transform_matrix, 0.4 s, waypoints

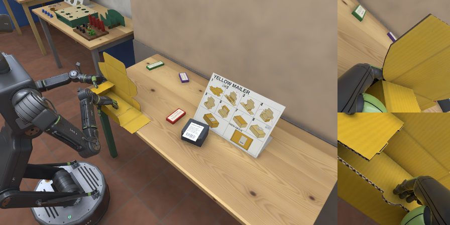R 406 -49 816, 2 -1 -100, 99 11 2, 92, tips 15 -6 124, 21 100 125, 4 101 125, -13 100 122, -28 100 105. L 495 108 886, 3 -99 -10, -99 -5 14, 96, tips 17 12 123, 22 -107 124, 4 -106 125, -12 -107 122, -28 -105 102. Base. Camera -9 -1101 1808, 48 54 -69, 75 -66 0
right matrix: -0.108 0.994 0.020 0.406 0.994 0.109 -0.011 -0.049 -0.013 0.019 -1.000 0.816; gripper: 0.092; thumb: 0.015 -0.006 0.124; index: 0.021 0.100 0.125; middle: 0.004 0.101 0.125; ring: -0.013 0.100 0.122; little: -0.028 0.100 0.105
left matrix: 0.141 -0.989 0.035 0.495 -0.089 -0.048 -0.995 0.108 0.986 0.137 -0.095 0.886; gripper: 0.096; thumb: 0.017 0.012 0.123; index: 0.022 -0.107 0.124; middle: 0.004 -0.106 0.125; ring: -0.012 -0.107 0.122; little: -0.028 -0.105 0.102
base: 0.000 0.000 0.000

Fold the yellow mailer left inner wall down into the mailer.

right matrix: -0.106 0.994 -0.029 0.404 0.994 0.106 -0.019 -0.050 -0.016 -0.031 -0.999 0.805; gripper: 0.091; thumb: 0.015 -0.006 0.123; middle: 0.003 0.099 0.127
left matrix: 0.061 -0.997 0.051 0.499 -0.029 -0.053 -0.998 0.110 0.998 0.059 -0.033 0.882; thumb: 0.013 0.008 0.123; index: 0.021 -0.106 0.124; middle: 0.004 -0.107 0.125; ring: -0.012 -0.106 0.122; little: -0.028 -0.104 0.102
